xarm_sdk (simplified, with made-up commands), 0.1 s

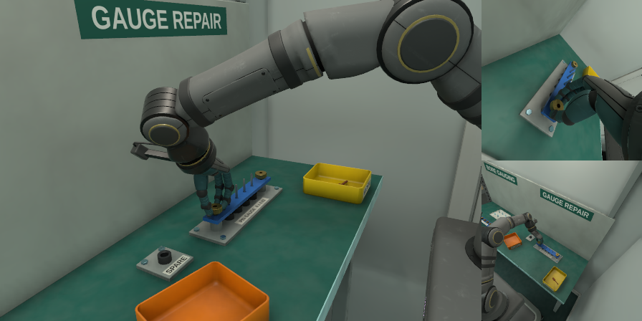R 525 109 854, 0 0 -100, -5 -100 0, 18, tips 13 24 104, 20 55 105, 5 54 105. Base. Camera 199 552 1142, 48 -80 -35, -86 -51 -3
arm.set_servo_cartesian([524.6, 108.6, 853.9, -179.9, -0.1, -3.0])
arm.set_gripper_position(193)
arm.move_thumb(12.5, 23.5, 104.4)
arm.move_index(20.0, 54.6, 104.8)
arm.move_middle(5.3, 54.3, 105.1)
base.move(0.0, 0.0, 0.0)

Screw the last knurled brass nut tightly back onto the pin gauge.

arm.set_servo_cartesian([524.7, 109.5, 853.8, -180.0, -0.1, -21.4])
arm.set_gripper_position(39)
arm.move_thumb(15.0, 31.1, 102.9)
arm.move_index(18.9, 51.2, 104.4)
arm.move_middle(5.3, 51.9, 104.1)
